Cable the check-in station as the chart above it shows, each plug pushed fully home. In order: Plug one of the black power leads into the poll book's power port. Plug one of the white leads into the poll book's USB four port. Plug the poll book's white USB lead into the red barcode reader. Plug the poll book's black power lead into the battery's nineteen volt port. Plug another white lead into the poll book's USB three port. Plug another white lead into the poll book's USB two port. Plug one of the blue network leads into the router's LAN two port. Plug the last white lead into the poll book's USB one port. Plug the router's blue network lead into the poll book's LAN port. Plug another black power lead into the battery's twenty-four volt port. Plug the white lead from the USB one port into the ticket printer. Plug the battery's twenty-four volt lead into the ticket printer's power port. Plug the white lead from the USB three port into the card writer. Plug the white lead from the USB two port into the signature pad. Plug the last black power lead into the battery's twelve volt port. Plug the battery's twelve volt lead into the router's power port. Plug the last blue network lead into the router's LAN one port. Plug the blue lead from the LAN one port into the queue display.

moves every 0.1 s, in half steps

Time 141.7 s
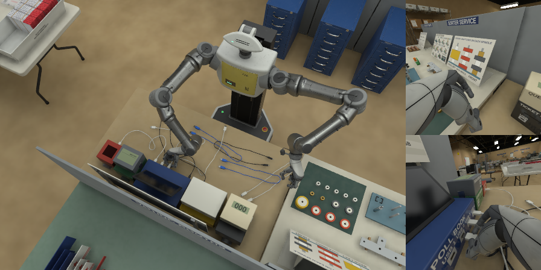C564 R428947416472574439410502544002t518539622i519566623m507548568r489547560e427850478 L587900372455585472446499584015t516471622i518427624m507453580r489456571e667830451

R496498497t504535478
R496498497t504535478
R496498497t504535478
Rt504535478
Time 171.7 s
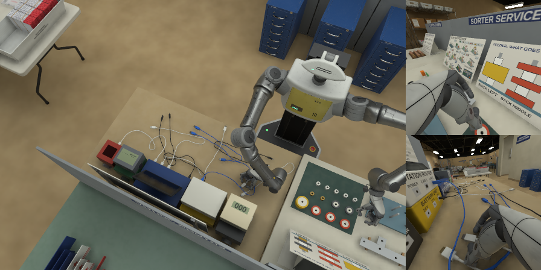C564 R539954386449577461440500580014t516530622i518573623m507547580r489544571e534861422 L675900324455585471446500584012t516469622i518429623m507453580r489457571e754826401

R501502502t501504500i501495500
hold
Rt500504500i500496500
Rt500504501i500496501
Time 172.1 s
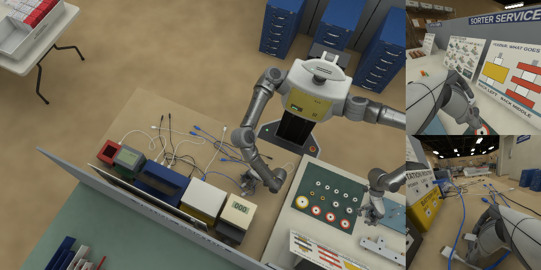C564 R539955386449577461440500580008t517533622i518568623m507547580r489544571e534861422 L675900324455585471446500584012t516469622i518429623m507453580r489457571e754826401

Ri500496501
R499502503t501504500i501495500
Rt500502499i500498498
Rt500507497i501493496m500500497r500500498
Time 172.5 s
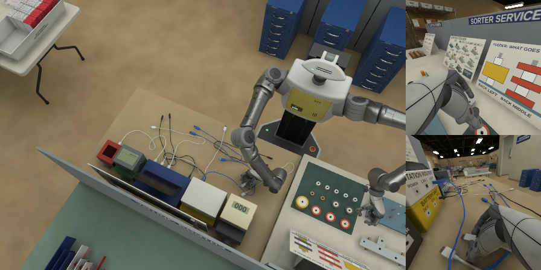C564 R539955386449577461440500580004t517535622i519565624m507547580r489544571e534861422 L675900324455585471446500584012t516469622i518429623m507453580r489457571e754826401

R499502503t501511496i502489494r500500497
Rt501512496i502489495m500500496r500500497
Rt501512497m500500497r500500497
Rt501511497m500500497r500500497
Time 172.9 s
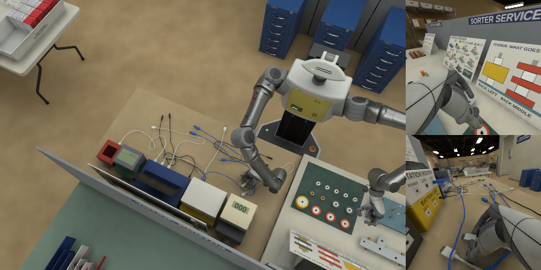C564 R539955386449577461440500580003t517536621i519564623m507547576r489544567e534861422 L675900324455585471446500584012t516469622i518429623m507453580r489457571e754826401

Rt501511497m500500497r500501497
Rt501511496m500500497r500501497
Rt501511496m500500497r500501497
Rt501511497m500500497r500501497
Rt501514496i502487494m500500497
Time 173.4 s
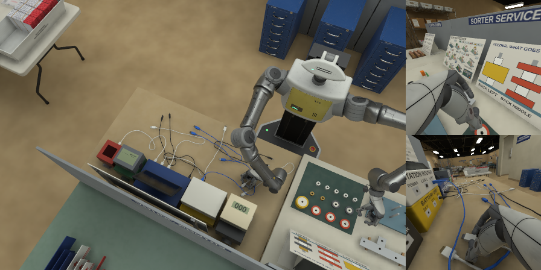C564 R539955386449577461440500580003t517536621i519564623m507547571r489545562e534861422 L675900324455585471446500584012t516469622i518429623m507453580r489457571e754826401

Rt502519493i504483491m500501498r500501498
Rt502519493i504482491m500501498
Rt502519493i501481490
Rt502520492i493484491m500501499
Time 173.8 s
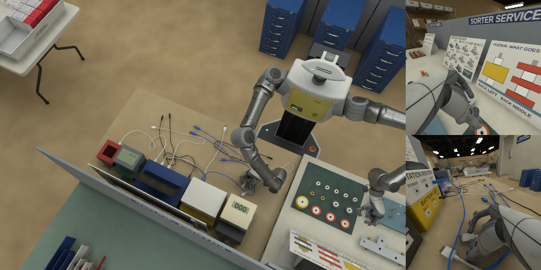C564 R539955386449577461440500580002t518537622i527563623m507548568r489546560e534861422 L675900324455585471446500584012t516469622i518429623m507453580r489457571e754826401

Rt502520492i496482490
Rt502520492
Rt502520492i504480489
Rt502520492
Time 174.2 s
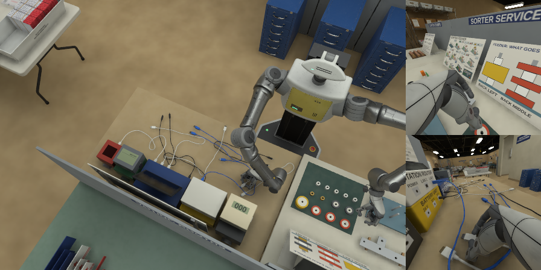C564 R539955386449577461440500580003t518537622i519564623m507549568r489546560e534861422 L675900324455585471446500584012t516469622i518429623m507453580r489457571e754826401

R499498503t503525489i505477486
R502480508t505536480i507467475
R500458513500498500500t505535481
R492436524500494500500t504530485i506471481m500500499r500501499
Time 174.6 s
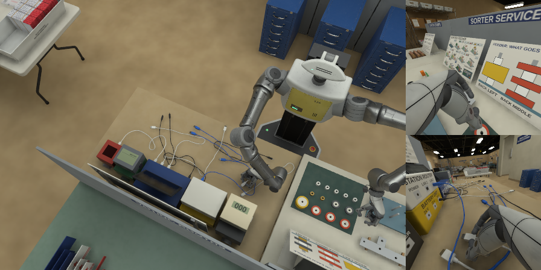C564 R539951387449577461439500579003t518538622i519565623m507549568r489546560e532858422 L675900323455585472446500584012t516469622i518429623m507453580r489457571e754826401

R478422536500492500500t503525489i505475485m500501498r500501498
R451424553500490500500t502520492i504479489
R423436568501490502500t503524489i505476486
R399456574501490502500t503528487i506473483m500499501r500500501
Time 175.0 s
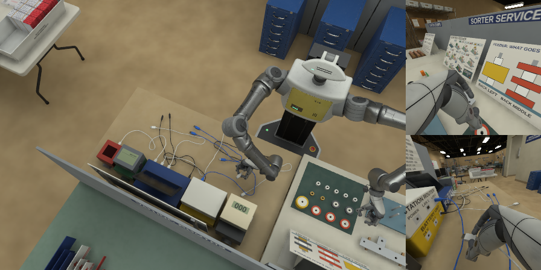C564 R530936397453577457433501574003t517537622i519564623m507550566r489547558e521842431 L675900324455585471447500584012t516469622i518429623m507453580r489457571e754826401

R389470572500488500500t504532483i507470479
R384482568500488500500t504531484
R383490566501490502500t504531484
R381496565501490502500t505535481i508468476e438470593
